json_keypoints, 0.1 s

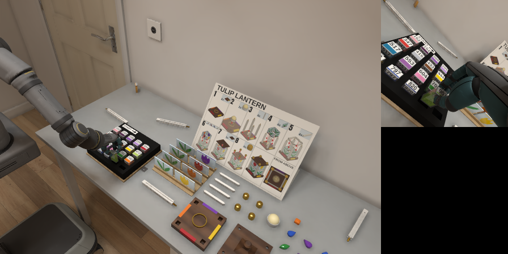R 328 -353 898, 9 0 -100, 100 -2 9, 8, tips 11 28 104, 17 47 105, 3 49 105. Base. Camera -60 -977 1627, 62 44 -65, 61 -79 5
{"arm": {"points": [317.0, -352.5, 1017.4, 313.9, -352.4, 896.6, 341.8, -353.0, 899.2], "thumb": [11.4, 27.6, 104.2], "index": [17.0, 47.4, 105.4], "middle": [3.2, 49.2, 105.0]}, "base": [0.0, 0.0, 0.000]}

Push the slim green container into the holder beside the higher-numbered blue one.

{"arm": {"points": [321.4, -350.4, 1011.9, 319.1, -351.2, 891.5, 339.1, -352.2, 892.8], "thumb": [13.1, 43.8, 98.4], "index": [16.6, 35.8, 101.1], "middle": [3.4, 44.7, 103.4]}}
